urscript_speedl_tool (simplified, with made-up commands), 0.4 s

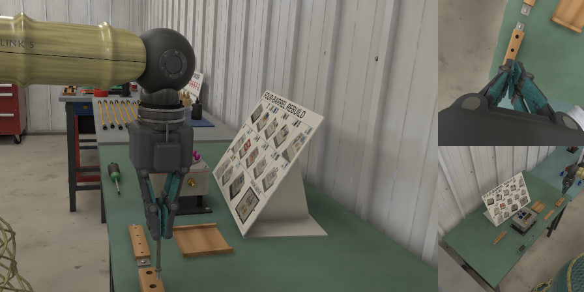R -73 269 565, 0 100 0, 94 0 34, 3. Base. Camera 413, 1 26 97, 100 -6 0

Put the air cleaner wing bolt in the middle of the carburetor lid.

speedl(in_tool([0.225, 0.071, -0.115, 0.01, -0.01, -1.09]), a=5)
rq_move(255)
set_base([0.000, 0.000, 0.000])
